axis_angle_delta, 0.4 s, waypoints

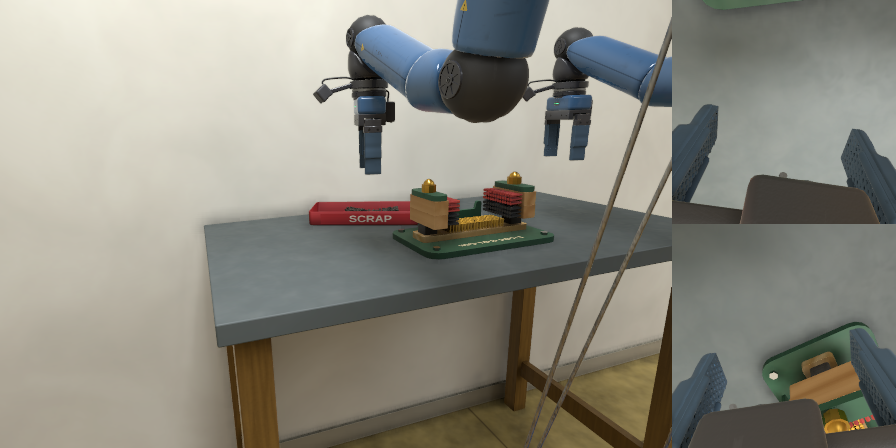R 467 -246 993, 0 0 -100, -95 30 0, 94. L 475 228 997, 0 0 -100, -95 30 0, 94. Base. Camera -252 552 1083, 92 -32 -25, -34 -94 -3

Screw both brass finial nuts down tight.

done
